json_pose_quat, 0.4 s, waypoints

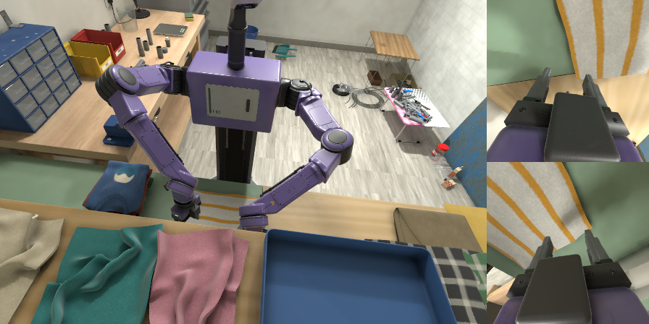R 520 -90 853, 12 2 -99, 91 -39 10, 64. L 586 135 852, 8 4 -100, -92 39 -6, 64. Base. Camera 912 101 1686, -65 -3 -76, -12 99 6
{"right": {"position": [0.520, -0.090, 0.853], "rotation": [0.024, 0.833, 0.550, 0.054], "gripper": 0.064}, "left": {"position": [0.586, 0.135, 0.852], "rotation": [0.043, -0.551, 0.833, -0.005], "gripper": 0.064}, "base": [0.000, 0.000, 0.000]}

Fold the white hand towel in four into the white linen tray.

{"right": {"position": [0.440, -0.049, 0.849], "rotation": [0.002, 0.940, 0.338, 0.052], "gripper": 0.067}, "left": {"position": [0.573, 0.091, 0.850], "rotation": [0.018, -0.337, 0.941, 0.022], "gripper": 0.067}}
